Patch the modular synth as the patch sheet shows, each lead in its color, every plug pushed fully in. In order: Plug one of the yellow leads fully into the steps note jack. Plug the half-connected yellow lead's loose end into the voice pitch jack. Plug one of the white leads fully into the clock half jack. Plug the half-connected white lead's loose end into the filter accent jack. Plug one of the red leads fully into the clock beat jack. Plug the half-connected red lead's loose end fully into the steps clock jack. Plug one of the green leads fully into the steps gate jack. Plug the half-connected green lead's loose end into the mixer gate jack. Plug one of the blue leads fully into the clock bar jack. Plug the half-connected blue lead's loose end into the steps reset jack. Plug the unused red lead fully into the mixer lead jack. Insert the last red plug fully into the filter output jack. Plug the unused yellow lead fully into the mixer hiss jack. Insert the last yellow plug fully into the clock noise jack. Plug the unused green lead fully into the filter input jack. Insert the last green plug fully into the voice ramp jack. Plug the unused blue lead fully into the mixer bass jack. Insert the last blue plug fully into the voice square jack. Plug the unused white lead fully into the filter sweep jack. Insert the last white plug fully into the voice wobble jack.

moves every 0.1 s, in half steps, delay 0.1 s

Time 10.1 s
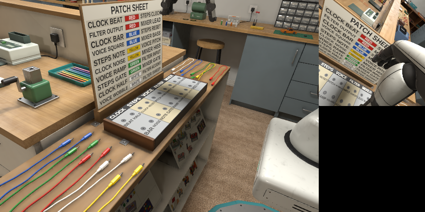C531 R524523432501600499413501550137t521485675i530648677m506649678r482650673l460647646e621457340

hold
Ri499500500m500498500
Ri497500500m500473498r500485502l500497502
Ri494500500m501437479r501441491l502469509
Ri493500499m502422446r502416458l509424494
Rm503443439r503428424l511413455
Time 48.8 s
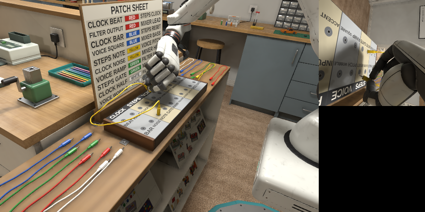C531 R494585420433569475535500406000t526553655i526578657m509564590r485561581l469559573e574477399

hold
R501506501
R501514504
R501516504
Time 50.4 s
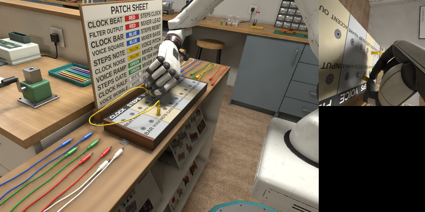C531 R495589420432569475535500406000t526553655i526578657m509564590r485561581l469559573e574478401

R510500502
R511496503501500499500
R515496505
R515498505500500497500
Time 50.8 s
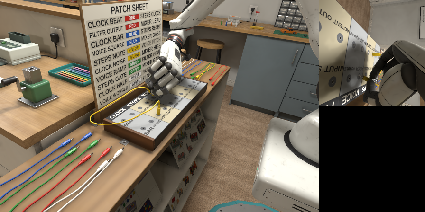C531 R497589421433570475535500406000t526553655i526578657m509564590r485561581l469559573e575478401

R517500503
R514500503
R510500502
hold
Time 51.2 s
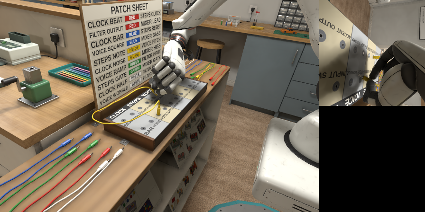C531 R500589422434570475535500406000t526553655i526578657m509564590r485561581l469559573e576478401

hold
hold
R501484499
R497472497
R486476494
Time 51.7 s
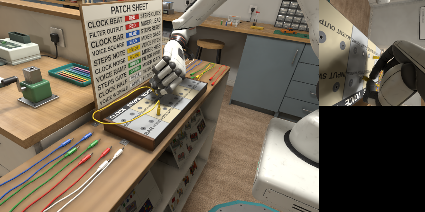C531 R500588422434570475535499406000t526553655i526578657m509564590r485561581l469559573e576477401

R476486490
R471494487500500503500
R473496490
R486498494
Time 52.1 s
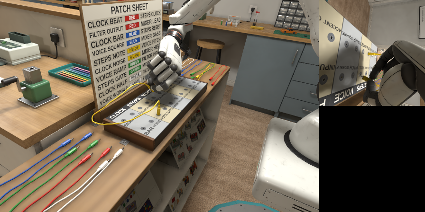C531 R495585420433570475535500406000t526553655i526578657m509564590r485561581l469559573e575477399

R497498497499500501500
hold
hold
R501474499504500504500t500504498m500499501
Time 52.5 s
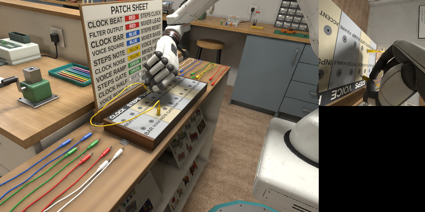C531 R493585420433570475535500406000t526553655i526578657m509564590r485561581l469559573e574477399

R504448496508500506500
R507428482513494504500r500499501l501500501
R511428465516488499500m500500502
R514452448516482490500r500499501l501499501
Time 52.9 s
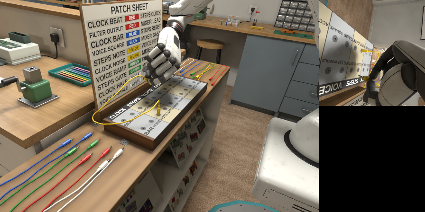C531 R494574417431569478537508408000t525553655i526578657m509563591r486560581l469559574e580469390

R515478435514476483500m500500501
R511494431513472482500t500505498m500500499r500501499
R507496435514472483500i501495497m500500498r500501498l500501499
R504496438516472485500t501506497i501494497l500501498
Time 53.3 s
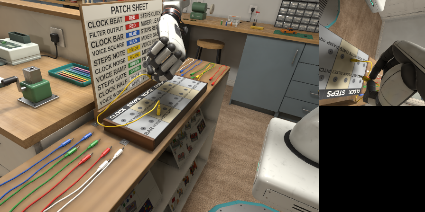C531 R497569405442578476552513415000t525553655i526578657m509563592r486560582l469558574e581466382

R504496438517470483500m500501498r500501498
R501496441517470486500
R495496446519472488500
R491496445520472489500
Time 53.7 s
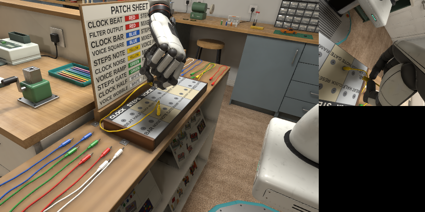C531 R498569392456587476571517431000t525553655i526578657m509564589r486561580l469559572e579464374

R488496442519472490500
R487498440517472492500
R483498439519472493500
R477496436520472495500
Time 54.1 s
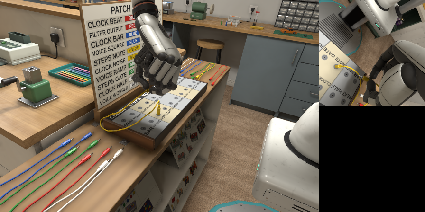C531 R496569380468593482585520451000t525553655i526578657m509564589r486561580l469559572e576464367

R473498434518472496500
R470502437520472498500
R470506440520472498500
R470510440520472498500
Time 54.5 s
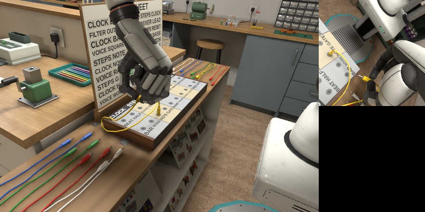C531 R490570366475596490594522474000t525553655i526578657m509564589r486561580l469559572e571465360

R474516444523474498500
R480522450526476498500
R485526459526478498500
R487528463527478496500
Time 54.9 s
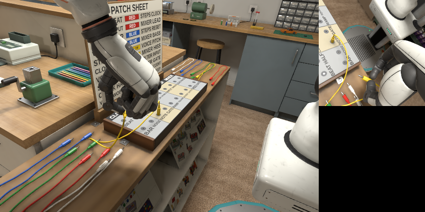C531 R484574354479598503598521498000t525553655i526578657m509564589r486561580l469559572e563469352

R489532466527478496500
R495536469527478496500
R502542470527480496500
R506550477521484493500
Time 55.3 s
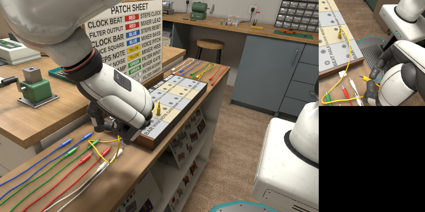C531 R482582347481596522597514522000t525553655i526578657m509564589r486561580l469559572e555476340

R506556486514488492500
R504560493509494492500i501495497
R501558496504498493500t501505498
R500554500502498493500
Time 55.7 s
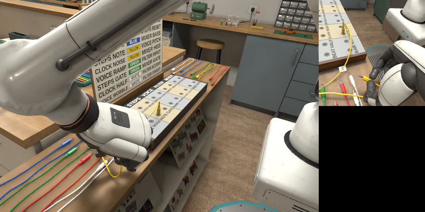C531 R482594345485594530595506529000t525553655i526578657m509564589r486561580l469559572e549482336

R500548500502500493500t500503498i500496498
R501538501501500496500t500504498m500499501r500500501l501500501
R503530500501500499500t500503499i500497499m500499503r500499502l501500502
R503514500r500499503l501499503
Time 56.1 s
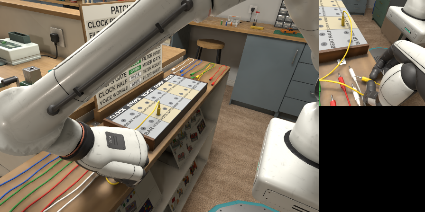C531 R482605345490594532595500530000t525553655i526578657m509564589r486561580l469559572e543490334

Rm500499503
Rt500503499r500499501
Rt501504498i501496498m500500501
Rt500503499i500497499m500501500r500500499l500500499
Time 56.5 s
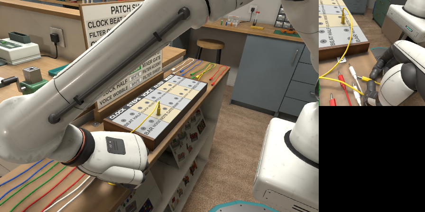C531 R482607344490594533595500530000t525553655i526578657m509562593r486560583l469558575e542491334

Rt500501500i500499500r500501500l500500499
Rt500499500i500501500m500500499l500501500
Rt500498500m500499500l500500501
Rt500497500i500502500
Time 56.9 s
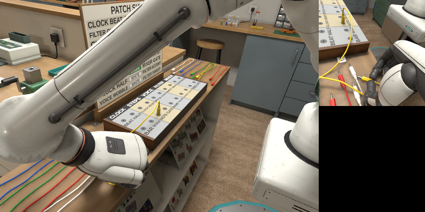C531 R482607344490594533595500530000t525553654i526579657m509563592r486560583l469558575e542491334

Rt500497500i500503500
Rt500494500i499508500m500500502r500499501l501499501
Rt500494500i499508500m500500507r500499503l501500502
Rt499497500m499500509l500501504
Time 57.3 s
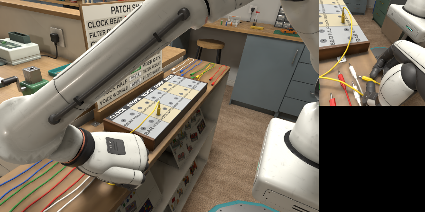C531 R482607344490594533595500530002t525549655i526582657m509562593r486560583l469558576e542491334

Ri499502500m499500508r500497505l500500505
Rm500499505r500497505
Ri500499500m500500503r500498506
Rm500500503r500500503l501500502
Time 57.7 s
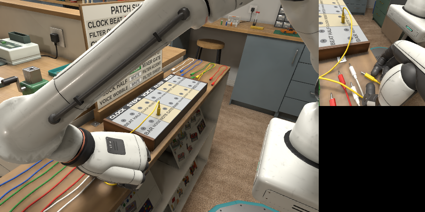C531 R482607344490594533595500530008t524546655i525588657m509561602r486557589l469557581e542491334

Rr500500503
Rl500499502
Rl500499501
Rl500499501
